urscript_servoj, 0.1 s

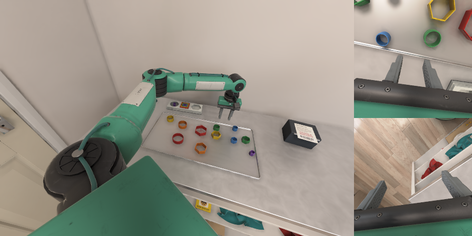R joints 146 80 -125 117 -73 104 -144, 430 -445 265, 0 0 -100, 0 100 0, 110. L joints 89 42 -93 78 90 -86 69, 693 301 67, -1 0 -100, -55 84 1, 40. Torso joints 553. Base. Head 48 41. Camera 111 62 552, 51 56 -65, 74 -67 0
servoj([2.5503, 1.3940, -2.1795, 2.0421, -1.2678, 1.8197, -2.5059]) # right
rq_move(0) # right
servoj([1.5469, 0.7318, -1.6244, 1.3607, 1.5699, -1.5048, 1.2090]) # left
rq_move(162) # left
set_torso([0.553])
set_base([0.000, 0.000, 0.0000])
set_head([0.8362, 0.7120])

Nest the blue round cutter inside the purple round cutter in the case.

servoj([2.5505, 1.3951, -2.1795, 2.0431, -1.2679, 1.8195, -2.5056]) # right
servoj([1.5501, 0.6458, -1.6360, 1.3232, 1.5765, -1.4940, 1.2565]) # left
set_base([0.000, 0.000, -0.0004])
set_head([0.8348, 0.7119])
